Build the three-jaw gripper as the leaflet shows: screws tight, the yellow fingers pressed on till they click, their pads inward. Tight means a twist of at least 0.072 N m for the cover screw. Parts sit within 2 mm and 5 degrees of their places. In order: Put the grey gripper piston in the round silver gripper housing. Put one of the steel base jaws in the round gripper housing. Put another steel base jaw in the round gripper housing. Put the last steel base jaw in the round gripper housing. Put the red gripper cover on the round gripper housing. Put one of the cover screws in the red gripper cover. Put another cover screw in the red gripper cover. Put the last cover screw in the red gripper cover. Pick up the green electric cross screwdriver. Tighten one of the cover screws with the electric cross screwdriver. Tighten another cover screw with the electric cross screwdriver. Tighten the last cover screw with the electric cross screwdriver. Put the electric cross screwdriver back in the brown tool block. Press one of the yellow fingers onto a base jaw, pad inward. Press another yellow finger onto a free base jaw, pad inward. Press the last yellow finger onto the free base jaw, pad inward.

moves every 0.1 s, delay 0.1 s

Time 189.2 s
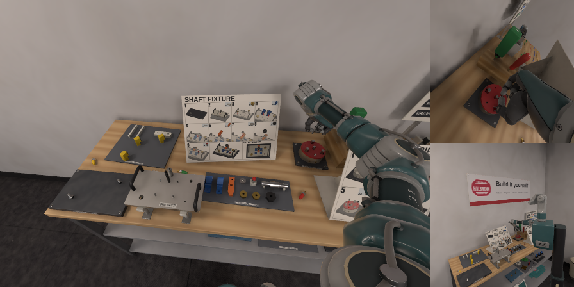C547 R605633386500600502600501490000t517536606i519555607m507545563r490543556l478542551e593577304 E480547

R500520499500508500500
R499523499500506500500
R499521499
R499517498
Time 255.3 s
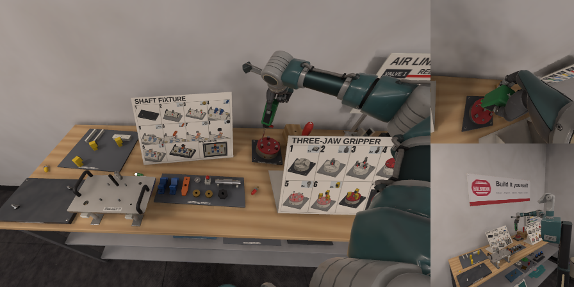C547 R555604393501600499557500582035t513520624i525570626m507571626r490543556l478542551e593548308 E480547

R499500499
R499501498
R500501498t506540485i498481494m500480492
R499501498
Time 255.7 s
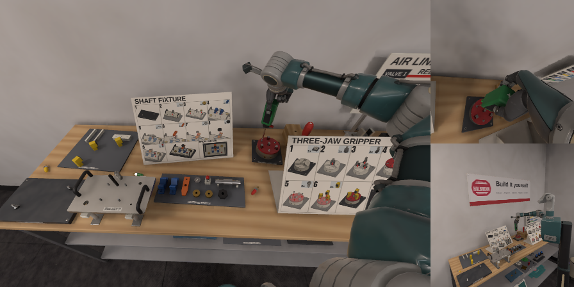C547 R555605394501600500557500582035t513519624i524570625m505570626r490543556l478542551e593548308 E480547

R499501498
R499501498
R500502498
hold
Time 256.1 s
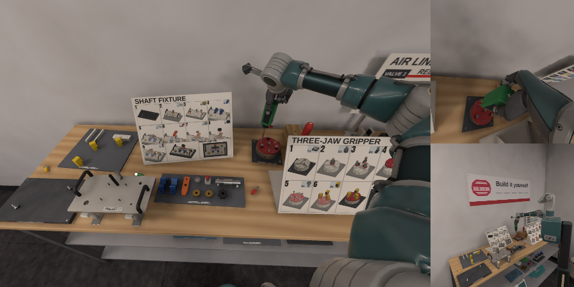C547 R554605394501600500557500582035t514519624i525570625m507570626r490543556l478542551e593549308 E480547

hold
Rt506540485
hold
hold
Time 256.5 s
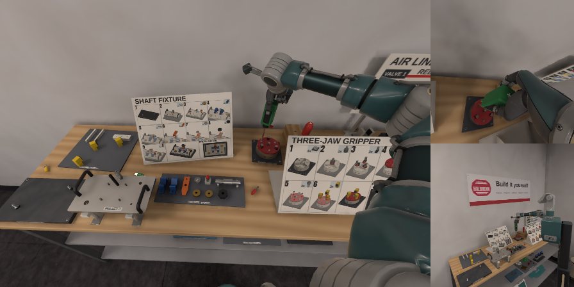C547 R555605394501600500557500582035t514519624i525570625m507570626r490543556l478542551e593549308 E480547

hold
hold
hold
hold
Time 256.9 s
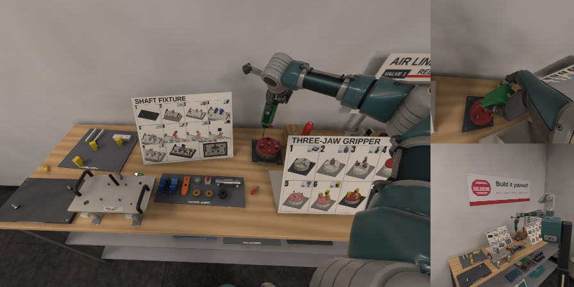C547 R555605394500600500557500582035t515519624i525570625m507570626r490543556l478542551e593549308 E480547

Rt506540485
R499502498
hold
hold
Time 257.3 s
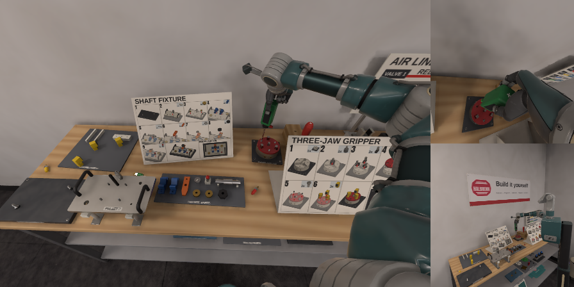C547 R555605394500600500557500582035t516519624i525570625m507570626r490543556l478542551e593549308 E480547

R500502498
hold
hold
hold
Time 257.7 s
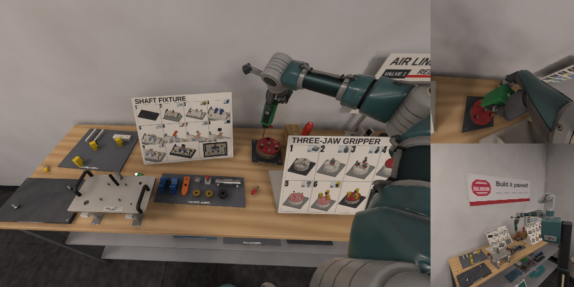C547 R555605394500600500557500582035t516519624i525570625m507570626r490543556l478542551e593549308 E480547

hold
hold
hold
hold
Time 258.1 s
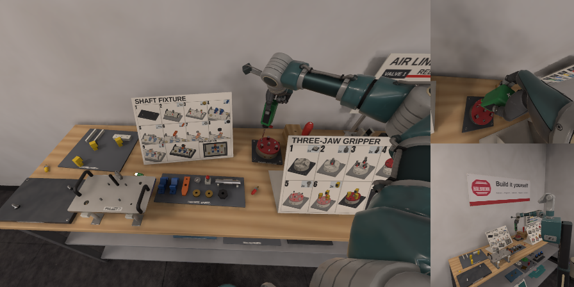C547 R555605394500600500557500582035t516519624i525570625m507570626r490543556l478542551e593549308 E480547

hold
hold
hold
hold
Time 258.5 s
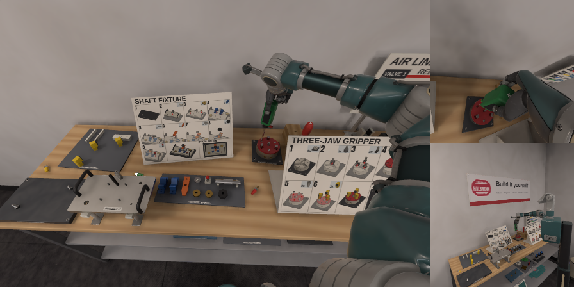C547 R555605394500600500557500582035t516519624i525570625m507570626r490543556l478542551e593549308 E480547

R500502498
hold
hold
hold
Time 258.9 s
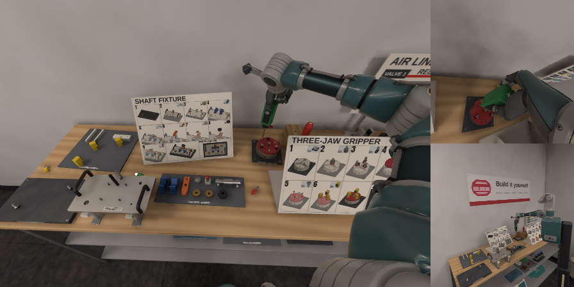C547 R555606394500600500557500582035t516519624i525570625m507570626r490543556l478542551e593549308 E480547

hold
hold
R499502498
hold
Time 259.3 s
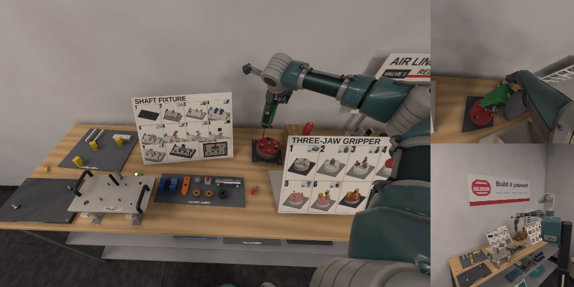C547 R555606394500600500557500582035t516519624i525570625m507570626r490543556l478542551e593549308 E480547

hold
hold
hold
hold
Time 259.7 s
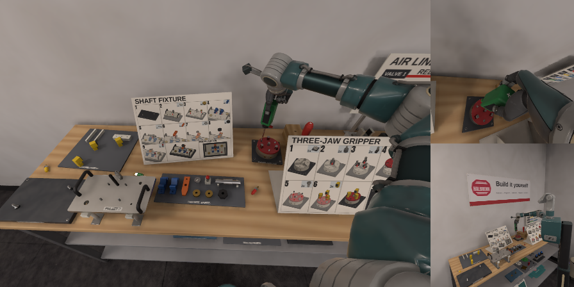C547 R555606394500600500557500582035t516519624i525570625m507570626r490543556l478542551e593549308 E480547

hold
R500502498
hold
hold
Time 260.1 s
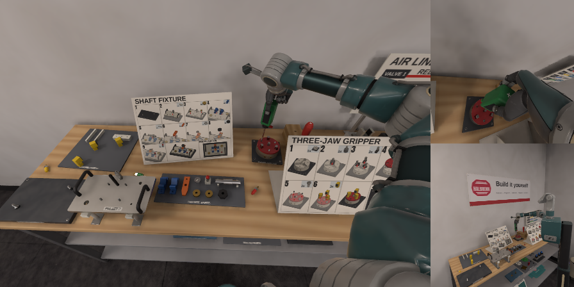C547 R555606394500600500557500582035t516519624i525570625m507570626r490543556l478542551e593549308 E480547

Rt506540485
hold
hold
hold
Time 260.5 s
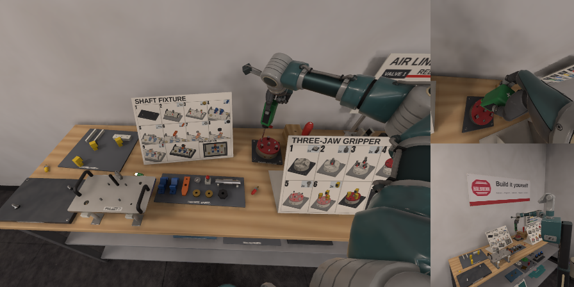C547 R555606394500600500557500582035t517519624i525570625m507570626r490543556l478542551e593549308 E480547

hold
hold
hold
R500503498
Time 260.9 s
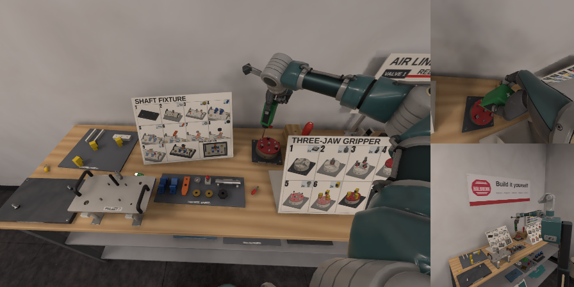C547 R555606394500600500557500582035t518519624i525570625m507570626r490543556l478542551e593549308 E480547

hold
hold
hold
R499502498
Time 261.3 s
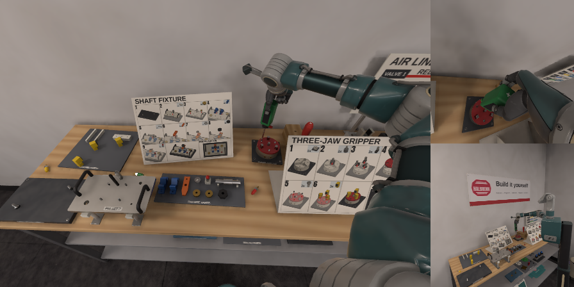C547 R555606394500600500557500582035t518519624i525570625m507570625r490543556l478542551e593549309 E480547

Rt503540485
hold
hold
hold
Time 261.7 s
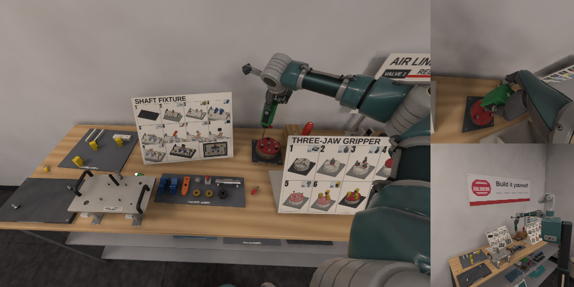C547 R555606394500600500557500582035t517519624i525570625m507570626r490543556l478542551e593549308 E480547

hold
hold
hold
hold
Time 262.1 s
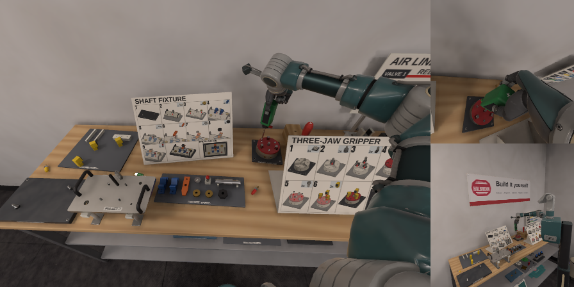C547 R554606394500600500557500582035t517519624i525570625m507570626r490543556l478542551e593549308 E480547

R500502497
hold
R500502498
Rt502540485
